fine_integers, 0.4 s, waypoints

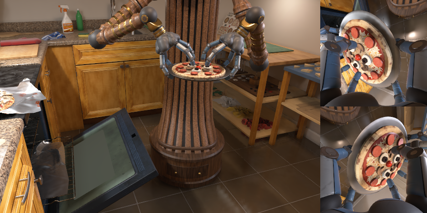R 514 -79 1004, 4 58 -82, 75 53 41, 144, tips 0 -84 179, 80 0 179, 0 80 179, -85 -2 179. L 514 80 1005, 4 -57 -82, -75 53 -40, 142, tips 0 86 179, 76 0 179, 0 -76 179, -87 2 179. Base. Camera 1724 -129 1353, -90 -4 -43, -5 100 0
51368,-7852,100418,-11652,-25511,-8337,14433,0,-8428,17915,8035,-19,17935,13,7965,17922,-8510,-211,17876,51360,7963,100466,11651,-25574,8236,14187,0,8560,17892,7628,2,17870,3,-7587,17866,-8725,217,17856,0,0,0

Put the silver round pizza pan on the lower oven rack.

51238,-7509,100593,-11641,-25567,-8349,12582,0,-7602,17903,7206,-19,17935,13,7016,17920,-7118,110,17907,51198,7919,100596,11647,-25567,8278,13962,0,8219,17920,7612,2,17871,3,-7567,17867,-8381,3,17915,575,-333,-263
